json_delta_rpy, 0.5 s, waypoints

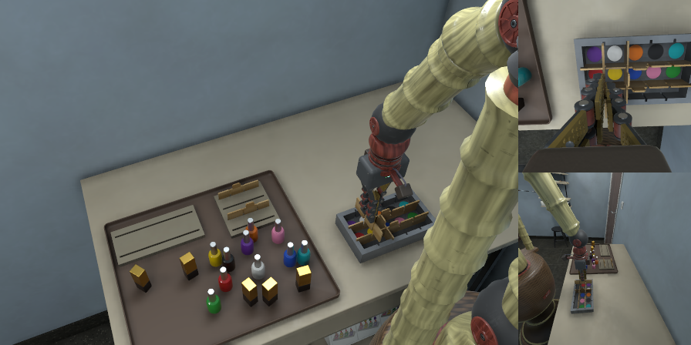R 411 110 114, 1 0 -100, 36 -93 0, 2. Base. Camera -234 344 1011, 65 2 -76, -1 -100 -3

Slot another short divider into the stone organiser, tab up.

{"arm": {"position": {"x": -0.1, "y": 0.1, "z": -16.1}, "rotation": {"roll": -0.6, "pitch": 0.1, "yaw": 0.1}, "grip": 0.00}}
